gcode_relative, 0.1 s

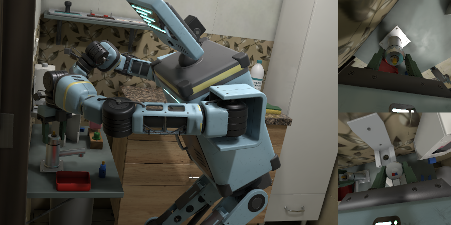R 517 -330 984, 61 -4 -79, -6 -100 0, 41. L 554 -91 874, -1 0 -100, -86 -50 1, 55. Base. Camera 672 1279 1441, -35 -89 -30, -94 32 14

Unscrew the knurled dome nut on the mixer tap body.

T1 G91 G1 X0.0 Y0.0 Z0.0 A0.0 B0.0 C0.0 S30.9
T2 G91 G1 X-0.8 Y0.4 Z-0.8 A0.0 B0.0 C-5.7 S61.3
